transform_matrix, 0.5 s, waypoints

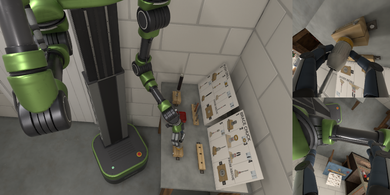R 213 -266 1704, 0 0 -100, 100 0 0, 126, tips 0 -75 146, 12 74 147, -12 74 147. L 438 264 892, 60 -14 -79, -27 89 -37, 39, tips 0 28 144, 12 -26 146, -12 -30 147. Camera 796 -236 2034, -53 34 -78, 49 87 4
right matrix: 0.000 1.000 -0.002 0.213 1.000 0.000 0.001 -0.266 0.001 -0.002 -1.000 1.704; gripper: 0.126; thumb: 0.000 -0.075 0.146; index: 0.012 0.074 0.147; middle: -0.012 0.074 0.147
left matrix: -0.755 -0.266 0.600 0.438 -0.428 0.892 -0.143 0.264 -0.497 -0.365 -0.787 0.892; gripper: 0.039; thumb: 0.000 0.028 0.144; index: 0.012 -0.026 0.146; middle: -0.012 -0.030 0.147

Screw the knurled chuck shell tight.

right matrix: 0.000 1.000 -0.001 0.213 1.000 0.000 0.001 -0.266 0.001 -0.001 -1.000 1.704
left matrix: -0.851 0.044 0.523 0.439 -0.162 0.926 -0.341 0.264 -0.499 -0.375 -0.781 0.892; gripper: 0.024; thumb: 0.000 0.003 0.135; index: 0.012 -0.007 0.140; middle: -0.012 -0.006 0.139
